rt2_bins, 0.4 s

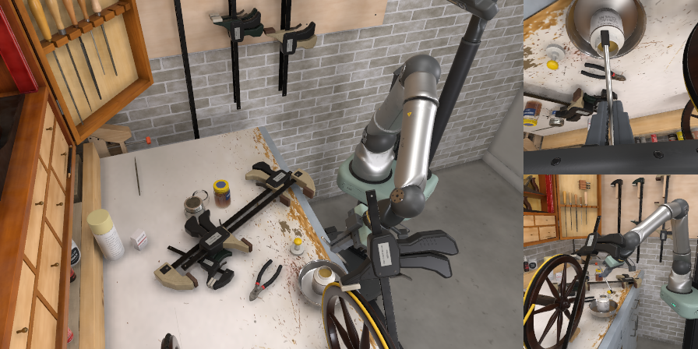R 560 158 212, 40 -47 -79, 76 65 0, 5. Base. Camera 1116 402 1012, -54 -49 -69, -67 74 0

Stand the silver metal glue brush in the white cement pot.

0 148 106 110 103 106 129 255 128 128 128
